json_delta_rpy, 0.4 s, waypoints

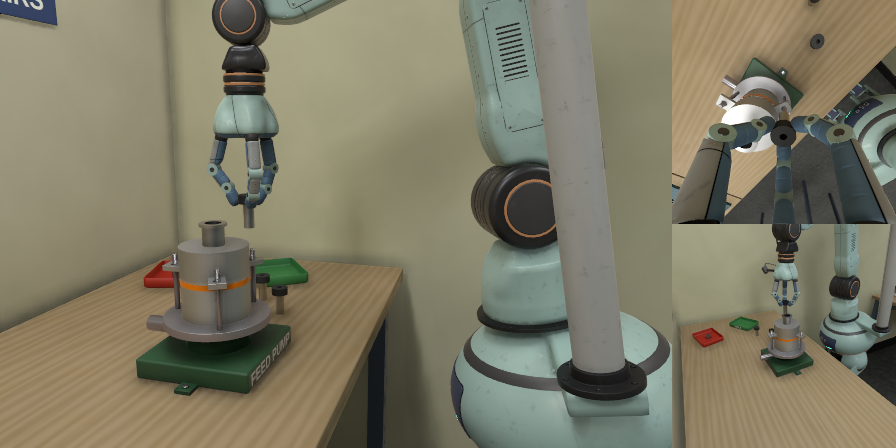R 354 87 236, 0 -1 -100, -99 -11 0, 22, tips 0 -20 146, 16 8 146, -17 9 146. Base. Camera 26 799 356, 25 -95 -20, -97 -26 0

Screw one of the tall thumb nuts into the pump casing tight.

{"arm": {"position": {"x": -7.9, "y": 7.9, "z": -11.1}, "rotation": {"roll": 0.2, "pitch": 0.5, "yaw": 1.9}, "grip": 0.05, "thumb": {"thumb_x": 0.0, "thumb_y": 11.0, "thumb_z": -5.0}, "index": {"index_x": -14.0, "index_y": -6.0, "index_z": -7.0}, "middle": {"middle_x": 13.0, "middle_y": -8.0, "middle_z": -7.0}}, "base": {"forward": 0.0, "left": 0.2, "turn_left": 0.0}}
